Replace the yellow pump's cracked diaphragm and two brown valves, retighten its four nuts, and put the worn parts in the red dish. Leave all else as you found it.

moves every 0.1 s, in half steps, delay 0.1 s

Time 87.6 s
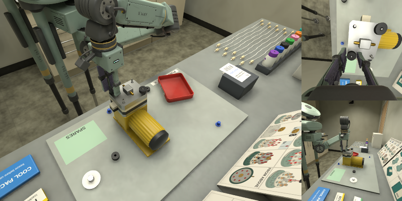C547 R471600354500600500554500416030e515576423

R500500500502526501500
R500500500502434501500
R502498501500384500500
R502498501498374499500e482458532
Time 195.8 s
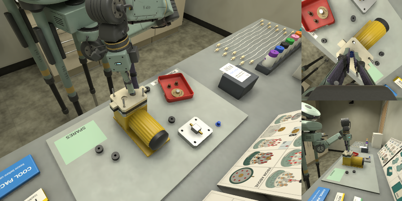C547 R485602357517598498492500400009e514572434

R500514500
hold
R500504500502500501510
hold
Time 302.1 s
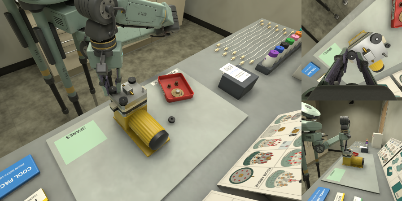C547 R471600354500600500599500484023e515576423

R502500501500618500500e500500500
R502500501500618500500e500500500
R502500501500604500510e499496502
R503500499500526500507e492476516
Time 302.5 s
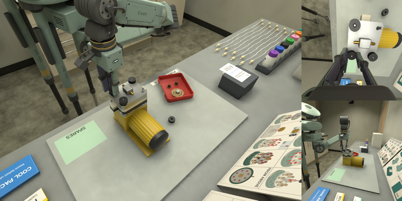C547 R470600354500600500555500417023e515576423

R500500500500486500500e500500500
hold
hold
hold
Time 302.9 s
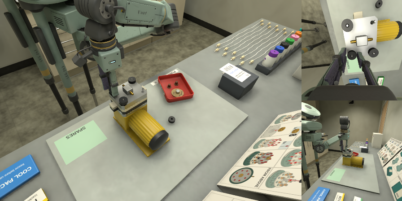C547 R470600354500600499554500416030e515576423

hold
R502500501500474500500
R502500501502448501500
R501500503502434501500
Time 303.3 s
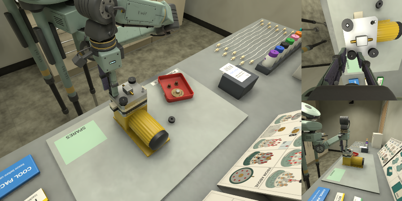C547 R471600354500600500563500422030e514573425

R500500500500438500483
R502500501500460500500
hold
R500500500500498500500
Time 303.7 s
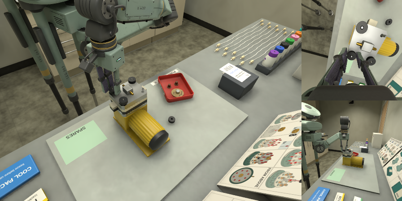C547 R471600354500600500586500449024e512569428

hold
hold
hold
hold
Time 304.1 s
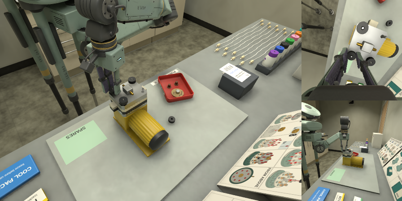C547 R471600354500600500586500449023e512569428

R500500500500514500500
R498500499500528500500
R498500499500536500500
R500500500500500500500
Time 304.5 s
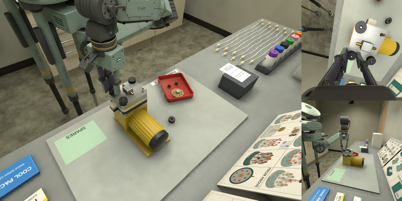C547 R471600354500600500580500440023e513571427

hold
hold
hold
hold
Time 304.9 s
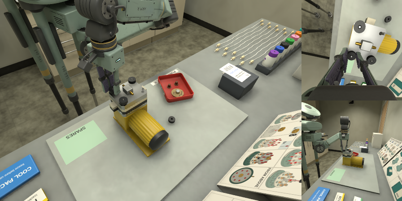C547 R471600354500600500581500441023e513570427

R500500500500498500510
R500500500500498500507
hold
hold
hold
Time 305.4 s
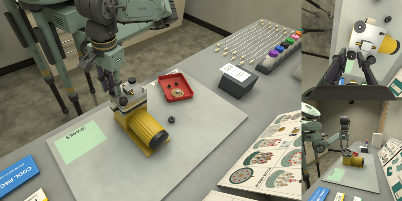C547 R471600354500600500582500442030e513570427

R500486500
R500464500
R504452500
R513454500500500500510
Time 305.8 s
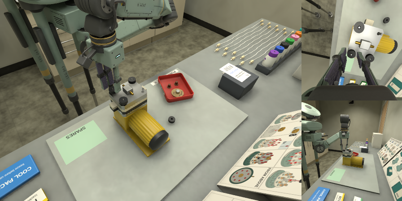C547 R471594354500600500582500442030e511568427

R541464498500502500500
R576474497
R604478496500502500500e508510518
R614484498500504500500e503498525
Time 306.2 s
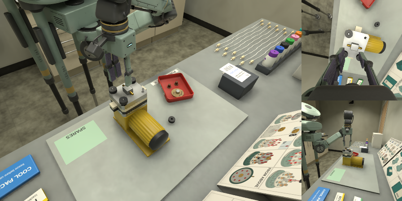C547 R485587354500600500581500441040e512568429

R617494497e502496524
R619508496499504497500e506504519
R610536497501504498500e513522516
R598566496501504498500
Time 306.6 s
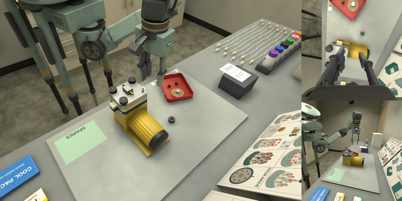C547 R508589353499600500579501439040e513569433

R574592496498504499500
R552608498498504499500
R534616500
R524622498501504498500
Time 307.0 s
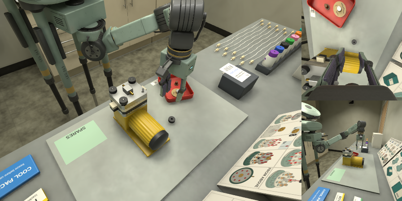C547 R520610353499600500578500437040e519581437

R513612499
R504596500500504500500e509526521
R502562501e501500520
R502528501e498492512
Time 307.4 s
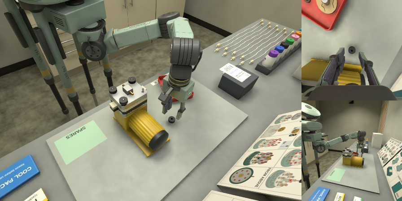C547 R522629353500600501576501435040e521587440

R500506500
hold
R500500500
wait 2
R501514498
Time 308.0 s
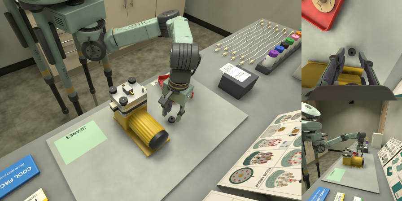C547 R522630353500600500576500435040e521587441

R501526498498502499500
R499532497
R500524500500500500478
R500516500
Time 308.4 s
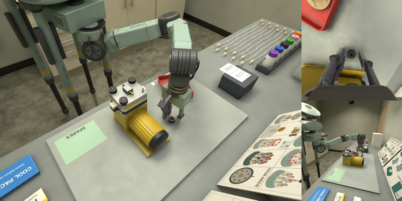C547 R522635352500600500576500435039e522590441

R500506500
hold
R500500500
hold
